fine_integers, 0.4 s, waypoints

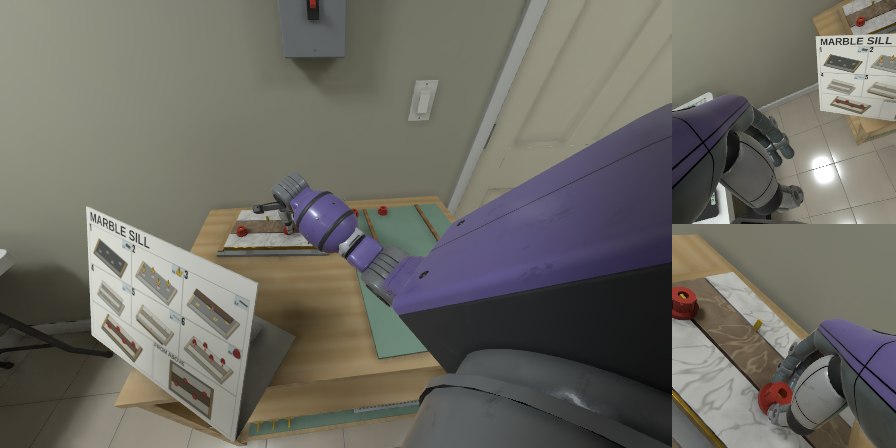R 596 -368 50, 0 1 -100, 86 -52 0, 17, tips 14 31 124, 24 63 125, 6 62 124, -10 41 58. L 557 293 503, -37 21 -91, -79 44 42, 30, tips 15 -24 125, 23 -69 125, 6 -69 125, -10 -40 66. Base. Head -49 41. Camera 128 -63 535, 50 -56 -66, -75 -66 0
59649,-36753,4987,-27327,-15408,-66,1678,1418,3097,12375,2391,6330,12478,640,6222,12434,-977,4106,5819,55697,29268,50327,14567,-24758,-5487,2976,1519,-2438,12458,2338,-6907,12495,593,-6920,12518,-1012,-4018,6582,0,0,0,-8475,7213

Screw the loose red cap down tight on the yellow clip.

59783,-36926,4891,-31380,-1528,-82,198,1662,4349,11988,2251,5791,12304,633,5786,12271,-976,4188,5660,55790,29239,50302,14566,-24754,-5488,2969,1545,-2414,12472,2335,-6912,12493,589,-6937,12579,-1011,-4018,6591,15,3,-1,-8448,7205
